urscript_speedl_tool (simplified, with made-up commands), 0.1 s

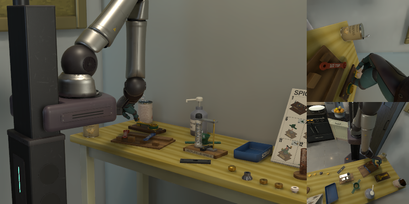R -89 429 1841, 36 76 54, -78 -7 62, 15, tips 15 26 124, 15 68 126, 6 43 74, -10 40 66, -21 39 60. Base. Camera 1281, 0 19 98, 100 0 0

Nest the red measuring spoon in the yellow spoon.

speedl(in_tool([0.051, 0.000, -0.020, -0.45, 0.04, -0.55]), a=5)
rq_move(216)
set_thumb([0.000, 0.000, 0.000])
set_index([0.000, 0.000, 0.000])
set_middle([0.000, 0.000, 0.000])
set_ring([0.000, 0.000, 0.000])
set_little([0.000, 0.000, 0.000])
set_base([0.000, 0.000, 0.00])
